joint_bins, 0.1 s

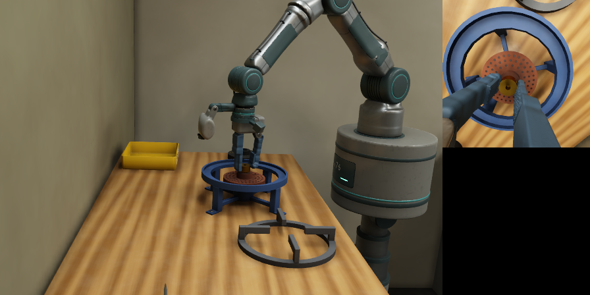R joints -17 42 93 0 44 103, 604 177 110, 1 0 -100, 100 8 1, 30. Torso joints 250. Camera 1029 1441 522, -27 -93 -26, -96 27 4

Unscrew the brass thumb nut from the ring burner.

128 128 128 128 128 122 57 128
